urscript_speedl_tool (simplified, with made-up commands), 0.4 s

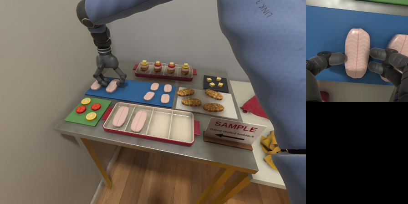R -224 444 647, 1 100 -1, -98 1 19, 46, tips 0 -35 159, 15 34 160, -15 34 160. Base. Head -2 41. Camera 475, 0 66 75, 100 0 0

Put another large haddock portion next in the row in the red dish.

speedl(in_tool([0.001, -0.011, 0.020, -0.02, -0.01, 0.00]), a=5)
rq_move(177)
set_thumb([0.000, 0.000, 0.000])
set_index([0.000, 0.000, 0.000])
set_middle([0.000, 0.000, 0.000])
set_base([0.000, 0.000, 0.000])
set_head([0.00, 0.00])
